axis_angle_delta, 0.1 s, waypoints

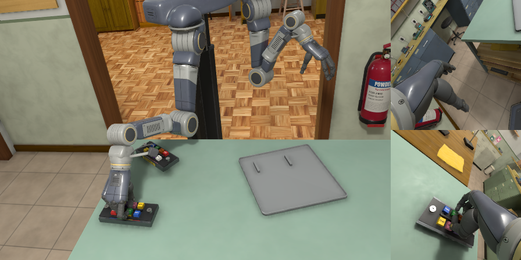R 245 -708 35, 0 0 -100, 50 -86 0, 5, tips 17 32 107, 18 60 108, 7 45 62, -10 43 56, -22 42 51. L 371 200 138, 0 0 -100, -100 0 0, 96, tips 15 12 123, 21 -106 124, 4 -106 125, -13 -107 122, -28 -104 102. Base. Camera 940 -1014 775, -62 56 -55, 72 68 -12

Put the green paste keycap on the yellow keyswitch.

right position: 0.0 0.0 -0.5; rotation: 0.05 0.16 0.99 0.6; gripper: 0.0; thumb: 0.1 0.6 -0.3; index: 0.1 -0.7 -0.3; middle: 0.0 -0.1 0.1; ring: 0.0 0.0 0.0; little: 0.0 0.0 0.0
left position: 0.0 0.1 0.0; rotation: -0.69 -0.72 -0.04 0.1
base: 0.0 0.0 0.0
